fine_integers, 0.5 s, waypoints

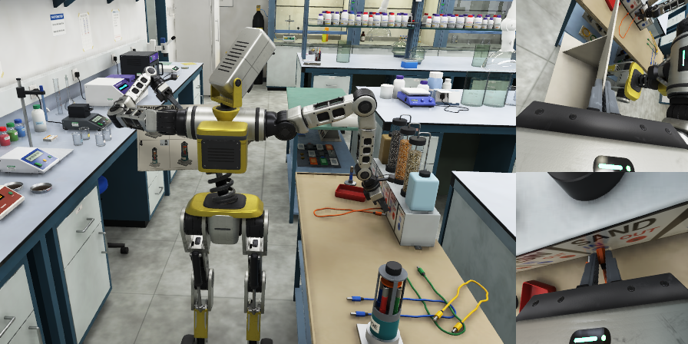R 93 -651 68, 15 -55 -82, -98 0 -17, 14. L 415 261 377, -25 -70 -67, -86 -15 48, 3. Base. Camera -1538 -181 886, 92 3 -38, 5 -100 2
9280,-65055,6838,18966,-19908,7594,1365,41455,26053,37715,19024,-13217,2648,276,0,0,0

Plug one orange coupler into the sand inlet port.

9212,-65211,6784,18820,-19813,7727,1,41440,25886,37847,19010,-13185,2613,8,-60,-25,-2
